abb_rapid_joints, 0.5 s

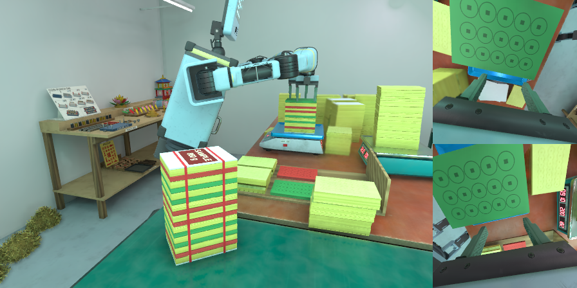R joints 121 1 -87 63 -84 98 -9, 548 19 294, 0 -3 -100, 95 -32 1, 76. L joints 124 33 -93 85 -80 95 -56, 550 183 293, 1 1 -100, -94 33 0, 75. Torso joints 449. Base. Camera 101 -1426 464, -2 96 -27, 100 1 -2
T_ROB_R: MoveAbsJ [120.9,1.5,-87.0,62.9,-83.8,98.3,-9.1], vmax, fine, tool0;
T_ROB_R: g_MoveTo 76.1;
T_ROB_L: MoveAbsJ [124.2,32.5,-92.6,85.0,-80.4,95.4,-56.5], vmax, fine, tool0;
T_ROB_L: g_MoveTo 75.1;
Set_torso [448.8];
Set_base [0.0,0.0,0.0];

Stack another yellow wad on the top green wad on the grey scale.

T_ROB_R: MoveAbsJ [128.0,13.1,-86.8,78.6,-76.1,101.1,-5.2], vmax, fine, tool0;
T_ROB_L: MoveAbsJ [130.6,27.7,-90.6,88.9,-74.0,99.1,-45.5], vmax, fine, tool0;
Set_base [0.0,-0.1,0.0];
